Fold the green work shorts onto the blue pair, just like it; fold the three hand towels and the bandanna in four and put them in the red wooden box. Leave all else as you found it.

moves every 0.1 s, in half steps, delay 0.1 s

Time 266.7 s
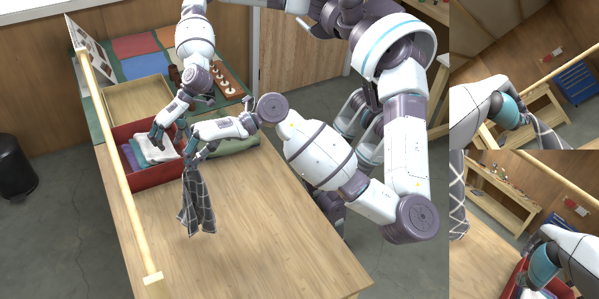C546 R442752507486599491417483447039t521529653i530587655m506588654e473663636 L471696430446581478575558531000t521453654i525436655m506442654e608719395

hold
hold
hold
hold
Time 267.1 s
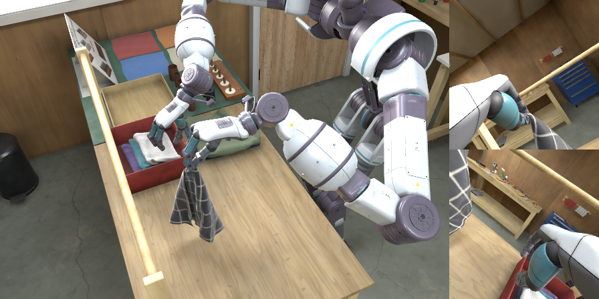C546 R442752507486599491417483447039t521529653i530587655m506588654e473663636 L471695430446581478575558531000t521453654i525436655m506442654e608719395

hold
hold
hold
hold
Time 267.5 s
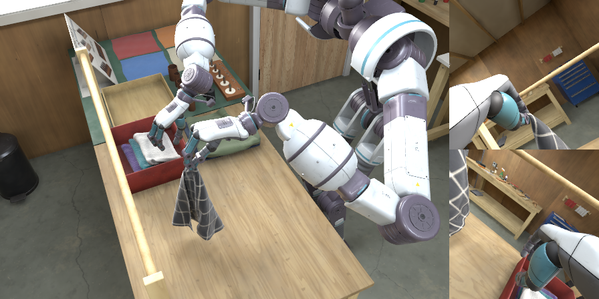C546 R442752507486599491417483447039t521529653i530587655m506588654e473663636 L471696430446581478575558531000t521453654i525436655m506442654e608719395

hold
hold
hold
hold
